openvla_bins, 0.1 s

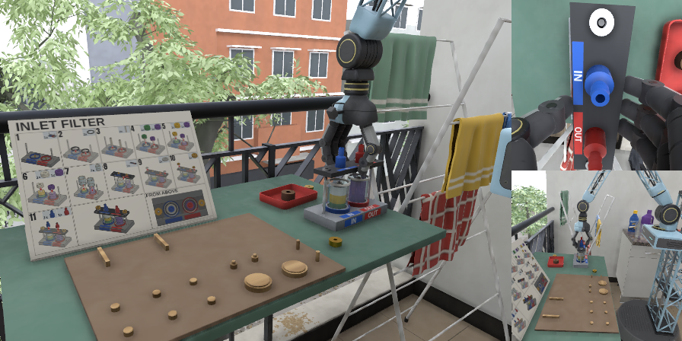R 246 -19 978, -1 96 27, -62 -21 76, 52, tips 0 -38 175, 30 37 178, 0 37 178, -30 37 178. Base. Camera 386, 2 -96 -27

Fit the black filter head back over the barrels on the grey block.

128 130 129 128 128 128 62 128 128 128 128 128 128 128 128 128 128 128 128 128 128 128
